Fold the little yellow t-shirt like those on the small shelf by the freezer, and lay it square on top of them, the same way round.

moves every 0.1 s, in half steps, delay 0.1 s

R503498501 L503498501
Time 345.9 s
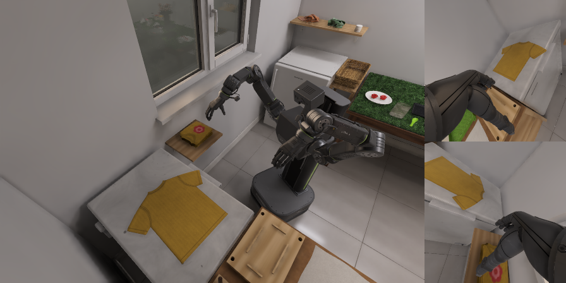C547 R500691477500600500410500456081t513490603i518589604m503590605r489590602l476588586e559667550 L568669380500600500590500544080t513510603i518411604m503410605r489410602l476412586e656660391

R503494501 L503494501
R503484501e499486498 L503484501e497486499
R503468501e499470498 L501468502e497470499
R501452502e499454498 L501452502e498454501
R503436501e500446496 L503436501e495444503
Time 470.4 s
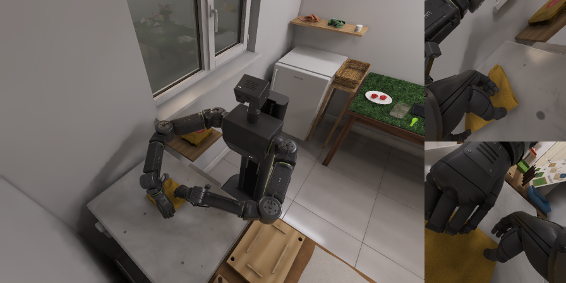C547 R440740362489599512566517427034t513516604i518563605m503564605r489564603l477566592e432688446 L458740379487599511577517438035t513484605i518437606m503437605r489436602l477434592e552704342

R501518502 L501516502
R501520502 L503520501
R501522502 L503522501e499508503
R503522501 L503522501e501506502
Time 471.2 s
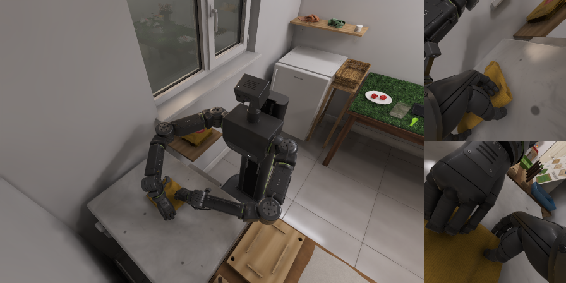C547 R440746362489599513566517427035t513516604i518563605m503564605r489564603l477566592e433691445 L457746379486598511577518438035t513484605i518437606m503437605r489436602l477434592e552707343

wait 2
Rt500499500 L501502502
hold
Lm501500500
Rt500502500i500499500m500499500r500495500l500495500 Lt500497500i500502500m500501500r500506500l500506500
R501500502501500502500t501508499i500496499m500498499r500494500l500493500 Lt501492499i500505500m500502500r500507500l500507500
Rt501514498i499493499m500496499 L501500502501500502500t501487498i500507499m500503500
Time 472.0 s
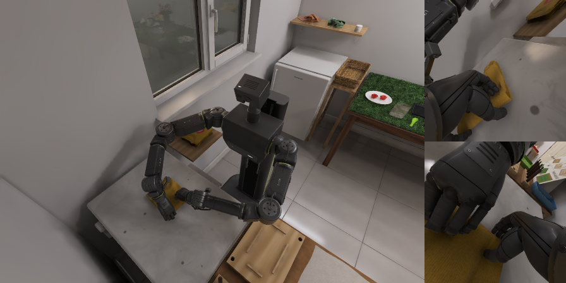C547 R440747362489598513566517427035t512515604i518563605m503563605r489563603l477565592e433691445 L458747379486598511577518438034t513484605i518437606m504437605r489437602l477436592e552707343

Rt501515497i499492499m500496499r500497500 L501500502t501485497i500509498m500505499r500504500l500504500
R501500502501500502500t501513497m500496500r500497500l500498500 Lt501488497i500509498m500505499r500504500l500503500
Rt501510498i500494499m500496500r500496500l500497500 L501500502501500502500t500491497m500505499r500504500l500504500
R499500503503500501500i500495499m500496500r500496500l500496500 Li500506499r500504500
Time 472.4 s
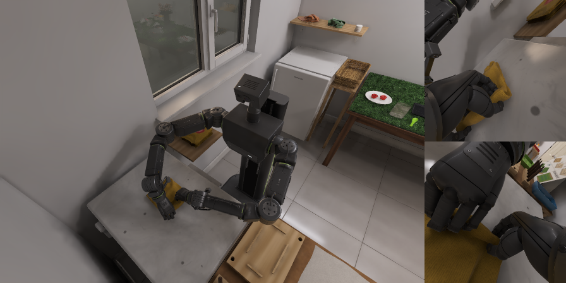C547 R440747362488598514565518427017t513528602i517555604m503559604r489557603l476559592e433691445 L457747380485598511576519438014t514470602i518444604m503442604r489443603l476442592e552707343

Rt500506498i500495499m500496499r500496499l500496500 L501500502501500502500t500495499m500503500r500504499l500503500
R501500502503500501500t500506498i500495499m500496499r500496499l501496500 L501500502503500501500m500503500
Rt500506498 L501500502504500503500i499506499r500503500l500502500
R501500502502500504500m500498500r500498500 Lt501495499m500503500r500503500l500502500
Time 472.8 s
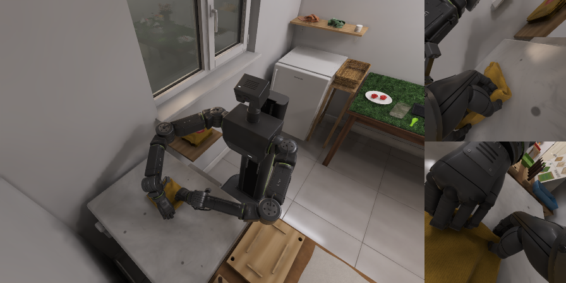C547 R440747362487598515565519427009t513532602i517552604m503554604r489553602l477554592e433691444 L457747380485598512576520438009t513467602i518446604m503445604r489447602l476446592e553708343

Ri500496499r500498500l500499500 Lt501494498i500506498m500503499r500503500l501502500
Rt501506498m500498500l500499500 L501500502501500502500i500506498m500504499r500503499l501502500
R501498502501500502500t501507498r500498500 L501500502501500502500i500506498
Rl500499500 Lt501494498l500501500
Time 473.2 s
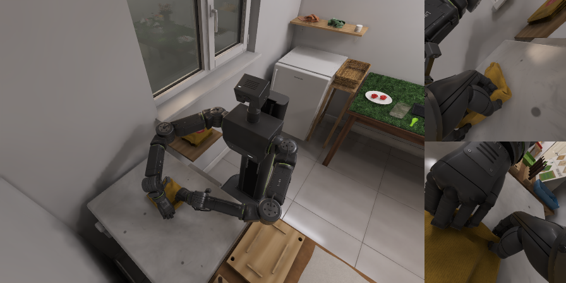C547 R440747362486598516565521427008t513532602i517551604m503553604r489551602l477552592e433690444 L457747380484598513576521439007t513467602i517448604m503447604r489449603l477448592e553708343

R501498502501500502500i500495499m500498500l500499500 L501500502501500502500
R501500502l500499500 L501500502501500502500i500506499
R501500502501500502500r500499500l500499500 Lr500502500
Rt500507498m500498500r500498500l500499500 Lt501493498l500501500
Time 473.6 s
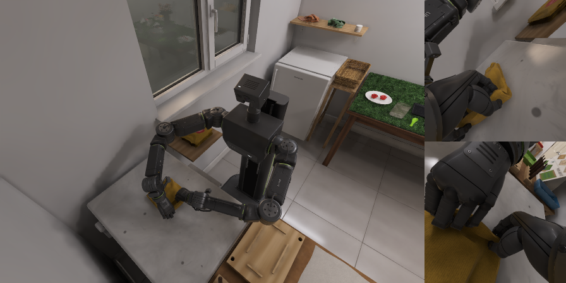C547 R439747362485598516565522427007t514532602i518551604m503552604r489550602l477551592e433690444 L457747380483597514576522439006t513467602i517448604m503447604r489449602l477449592e553709343

Ri500494499l500499500 Li500506498m500503499r500503500
Rt500508498m500497499l500499500
Rr500498500l500499500 Li500507498l500501500
Rt501509497i499493498m500497499l500498500 Lt501492497
R501500502m501497499r500498500
hold
Rt501510497
Rm500497499 Lm500503499
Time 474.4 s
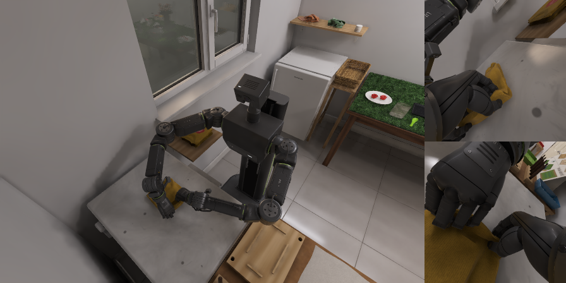C547 R439746363485597516565522427006t514532603i517550605m504551604r489547603l477548592e433690444 L457747380482597514576523439006t512467602i518449605m503448604r489451603l477451592e553709343

Rr501498499
R504496500i500493498l500499500 L505496502
R508490498i500492498m500496499 L507490501
R513484495499498498500 L512484496
R515480494t500511496r500498500 L513480495499500498500
R519476492l500499500 L517474493l500501500
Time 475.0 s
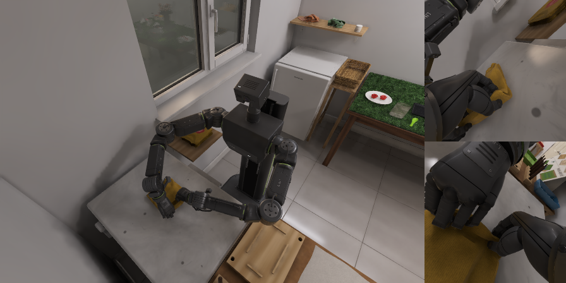C547 R440745362485598516565522427005t514532603i518549605m504550605r490546602l477547592e433689444 L457746380482597514576523439005t512467602i518450605m503449604r489451603l477451592e554709342

R520472491496500497500i500492497m500497499 L519472492499498498500r500502500
R522468490496500497500 L523468492499498498500
R525466491496500497500 L525466491498500496500
R527462490496498497500 L527464490498500496500
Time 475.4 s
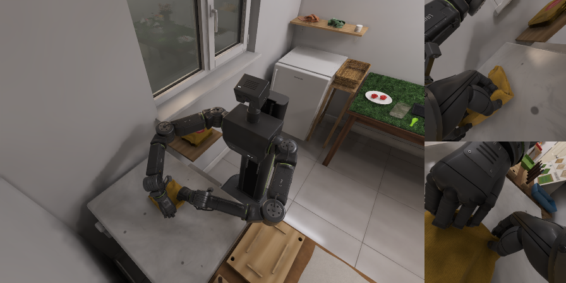C547 R443742361486598515566520427004t514532603i518549605m503549605r490546603l477546592e434688443 L460742378483598513576522439005t512467602i518450605m503449604r489452603l477452592e556706341

R530462489496498497500r500498500 L528462489496500497500
R532460488495498496500 L532460488496498497500
R535458486 L535458486
R538456487495500496500 L537454485498498496500
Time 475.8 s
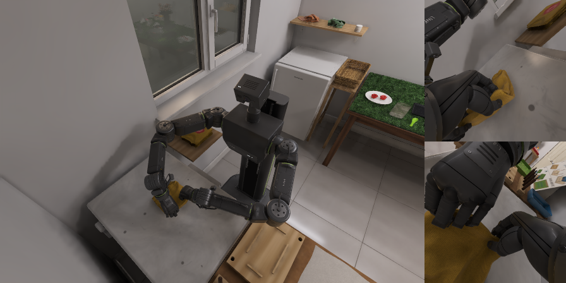C547 R447736359488598513567518428004t514532603i518549605m503549605r489545603l477546592e434685442 L464736376485598512577519439005t512467602i518450605m503449604r489452603l477452592e559703339

R540454486495500496500 L538454487498500496500e530470489
R543452486495498496500m500497499 L541452487497500495500
R543450486495498496500 L543450486
R546450485495498496500 L544450485497498495500
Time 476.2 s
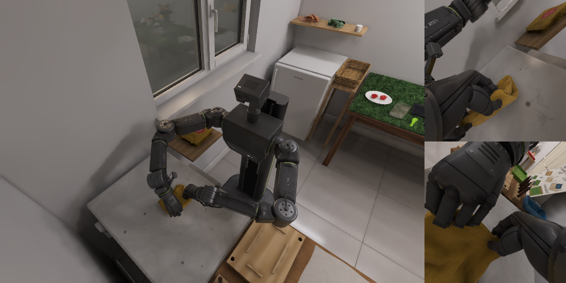C547 R453729356490599511567515427004t514532603i518549605m503549605r489545603l477546592e436682440 L470729374486598511578517439005t512467602i518450605m503449604r489452603l477452592e564698337

R548450484494498494500 L547450486
R551450484 L549450485497498495500
R551450484494498494500 L551452484
R553452485 L552452483495498496500
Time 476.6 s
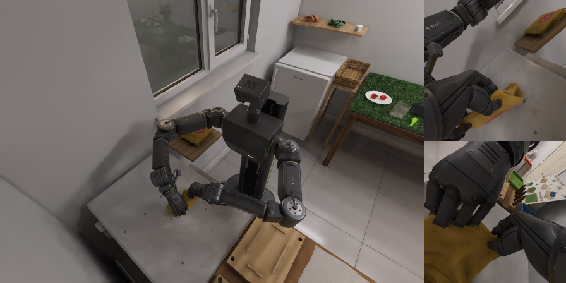C547 R460721353493599508568511428004t514532603i518549605m503549605r489545603l477546592e438679438 L477721371488599509578515440005t512467602i518450605m503449604r489452603l477452592e570694336

R555454484494498494500 L554454483495498496500
R557454483494498494500 L555456484
R557456483493498495500 L555456484497498495500
R557460483493500495500 L555458484497500495500e545476499
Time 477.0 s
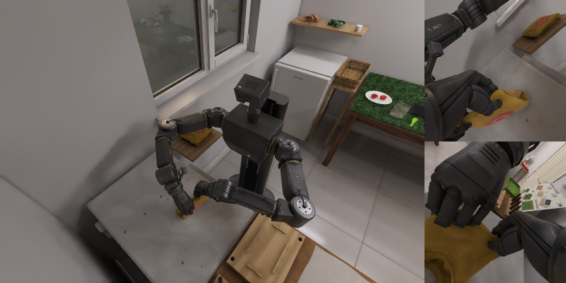C547 R469714350495600506569507428004t514532603i518549605m503549605r489545603l477546592e440676435 L485714368490599507579512440005t512467602i518450605m503449604r489453603l477452592e577690335

R557460483494500494500 L555460484497500495500
R557462483494498494500 L557462483497500495500
R557462483495498496500 L557464483497498495500
R557466483495498496500 L557464483497498495500
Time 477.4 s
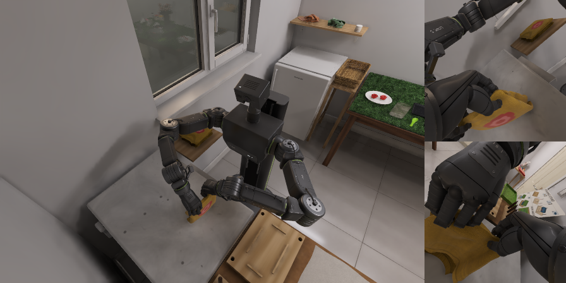C547 R478708347498600502570503429004t514532603i518549605m503549605r489545603l477546592e443673432 L494708365492600505580509440005t512467602i518450605m503449604r489453603l477452592e584687334

R557466483495498496500 L556466486497498495500
R555468484494498494500 L554468487
R554470487 L554470487497498495500e545478508
R554472487495500496500 L552472488e549472510
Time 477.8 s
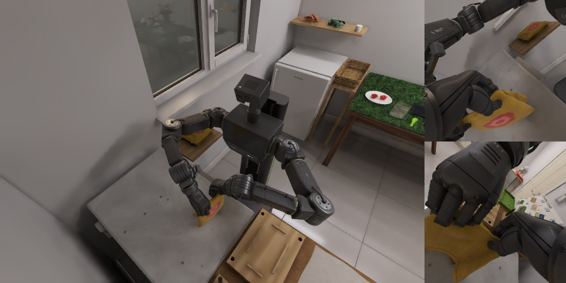C547 R487702343500600500571500429004t514532603i518549605m503549605r489545603l477546592e447671428 L503702362495600504581507441005t512467602i518450605m503449604r489453603l477452592e591685335

R552474488495500496500 L551474489497500495500e548464513
R550476487495500496500 L548476488498500496500e546468514
R546478489495498496500 L546478489498500496500
R544480490495498496500 L544480488498498496500e539480513
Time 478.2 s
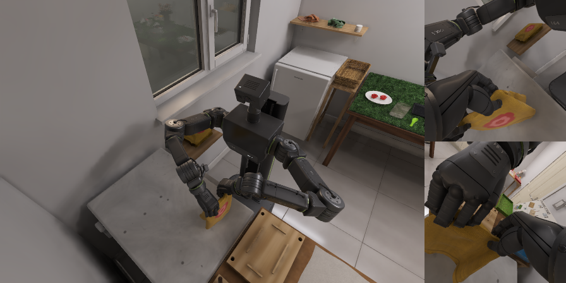C547 R495698341503600498571497430004t514532603i518549605m503549605r489545603l477546592e451669425 L511698359497600503581504442005t512467602i518450605m503449604r489453603l477452592e599680337

R541482492 L541482492e534482513
R539484493496500497500 L538482491498498496500e532486513
R535484493496500497500 L536484495e528494510
R531486495496500497500 L531486495496500497500e525494509
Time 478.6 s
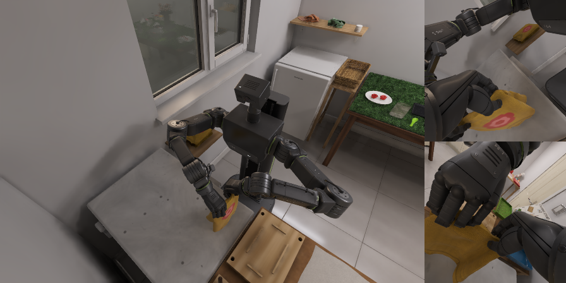C547 R503695338505600496571494430004t514532603i518549605m503549605r489545603l477546592e455667422 L519695357498600502582502442005t512467602i518450605m503449604r489453603l477452592e607677339

R528488494496500497500 L529488496e521492509
R525490496 L525490496e519488510
R521492498497498499500 L521492498499500498500
R513494500
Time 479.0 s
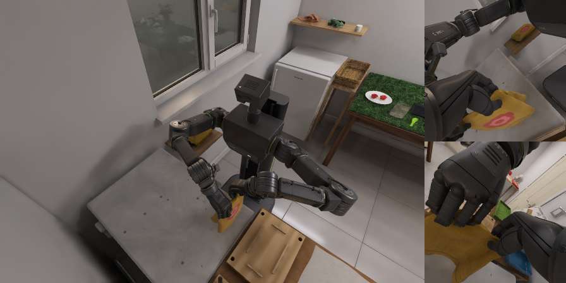C547 R507694337506600495571492430004t514532603i518549605m503549605r489545603l477546592e457667421 L523694356499600500582501442005t512467602i518450605m503449604r489453603l477452592e610676341

hold
R501498502499500498500
hold
hold
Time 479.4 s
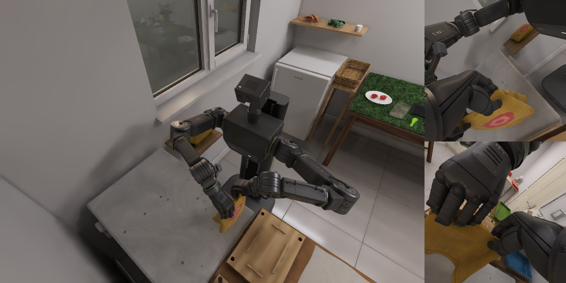C547 R509693336506600494572491431004t514533603i518549605m503549605r489545603l477546592e458667420 L525693355499600500582501442005t512467602i518450605m503449604r489453603l477452592e611675341

hold
hold
R500498504
R497498506 L498498505
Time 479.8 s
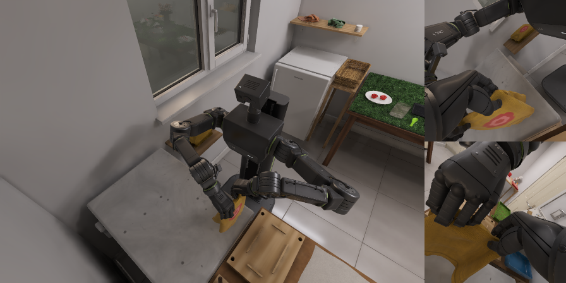C547 R509693336507600494572491431004t514533603i518549605m503549605r489545603l477546592e458667420 L525693355500600500582500442005t512467602i518450605m503449604r489453603l477452592e611675341

hold
hold
hold
hold
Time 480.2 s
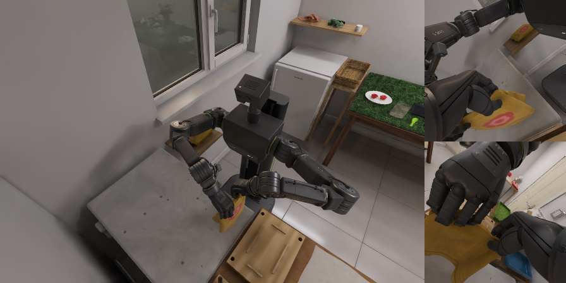C547 R508693337507600494572491431004t514533603i518549605m503549605r489545603l477546592e458667420 L524693355500600500582500442005t512467602i518450605m503449604r489453603l477452592e611675341

hold
hold
hold
hold
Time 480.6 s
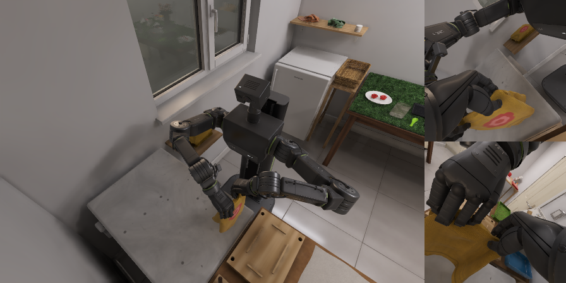C547 R508693337507600494572491431004t514533603i518549605m503549605r489545603l477546592e458667420 L524693355500600500582500442005t512467602i518450605m503449604r489453603l477452592e611675341

hold
hold
hold
hold
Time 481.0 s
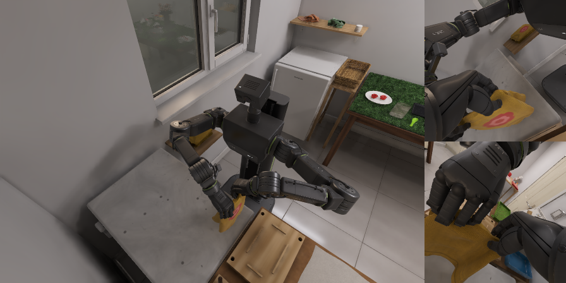C547 R508693337507600494572491431004t514533603i518549605m503549605r489545603l477546592e458667420 L524693355500600500582500442005t512467602i518450605m503449604r489453603l477452592e611675341

hold
hold
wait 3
B500500499
B499500494
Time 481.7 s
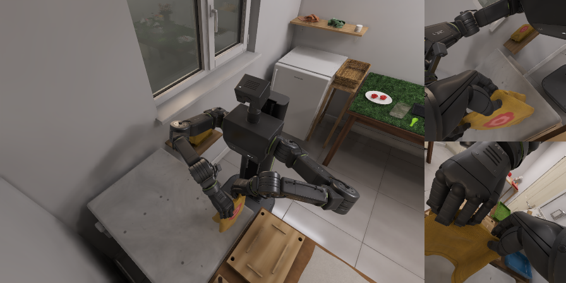C547 R508693337507600494572491431004t514533603i518549605m503549605r489545603l477546592e458667420 L524693355500600500582500442005t512467602i518450605m503449604r489453603l477452592e611675341

B499501487
B499502480
B498502473
R499500503 B498503466
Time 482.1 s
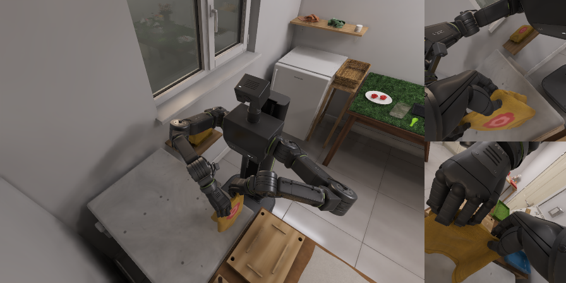C547 R505693338506600494569491428004t514533603i518549605m503549605r489545603l477546592e457667424 L522693357500600500580500440005t512467602i518450605m503449604r489453603l477452592e608675339

B497503459
B497504452
B496504446
B496505441
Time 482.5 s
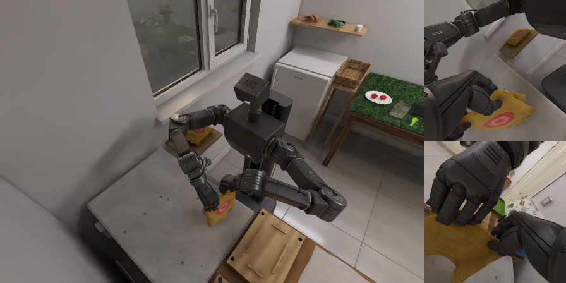C547 R493693345506600493561491421004t513533603i518549605m503549605r489545603l477546592e455667435 L512693361500600500572501431005t512467602i518450605m503449604r489453603l477452592e596675334

B496505436
B496506431
B496506426
B495506422
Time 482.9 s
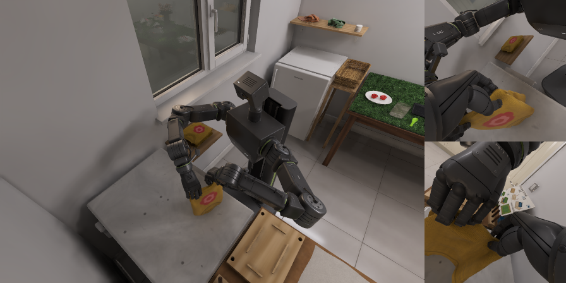C547 R476693358504600492545491411004t513533603i518549605m503549605r489545603l477546592e455667453 L498693370500600500559500419005t513467602i518450605m503449604r489453603l477452592e575675329

B495507419
B494507417
B495507415
B495507413
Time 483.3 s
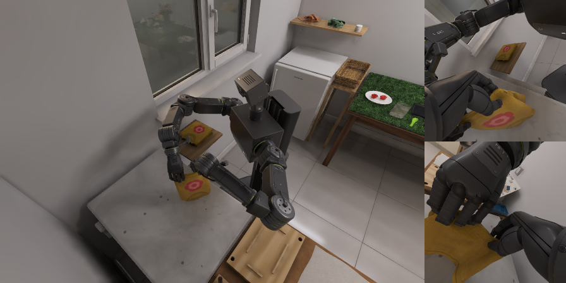C547 R457693381502600491521491403004t513533603i518549605m503549605r489545603l477546592e463667482 L480693388500600500535500406005t513467602i518450605m503449604r489453603l477452592e541675328

B495507412
Lt501492497 B494507411
B494507412
B494507413
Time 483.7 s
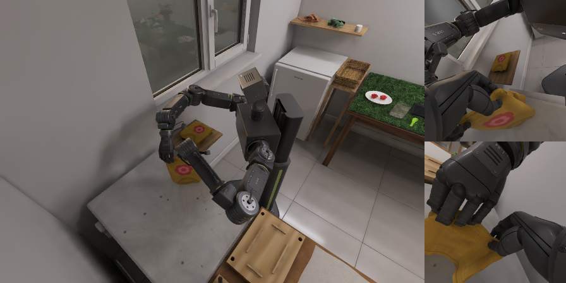C547 R445693405500600491498491400004t513533603i518549605m503549605r489545603l477546592e472667499 L470693406500600500514500401005t513467602i518450605m503449604r489453603l477452592e519675333

B495507415
B495507417
B495507420
B495506423
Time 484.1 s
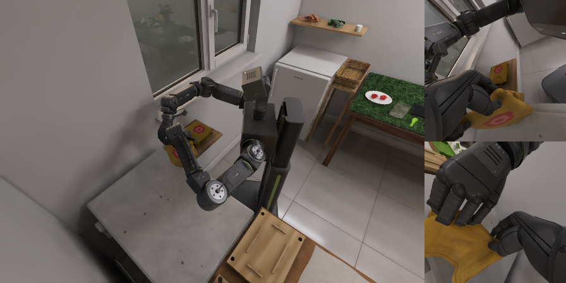C547 R439693433498600491474491404004t512533603i518549605m503549605r489545603l477546592e488667518 L463693428500600500489500401005t513467602i518450605m503449604r489453603l477452592e492675345

B495506427
B496506432
B496505437
B496504442
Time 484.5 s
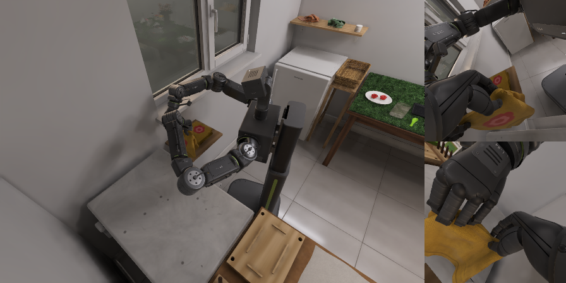C547 R440693458496600492454491412004t512533603i518549605m503549605r489545603l477546592e505667530 L462693448500600500468500405005t513467602i518450605m503449604r489453603l477452592e473675361

B496504447
B497504453
B498504460
B498503467
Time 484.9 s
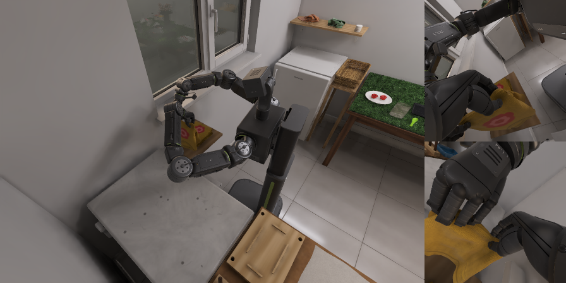C547 R444693476495600492441491420004t512532603i518549605m503549605r489545603l477546592e520667537 L464693462500600500453500412005t513467602i518450605m503449604r489453603l477452592e461675374

B498502474
B499501481
B499501489
hold
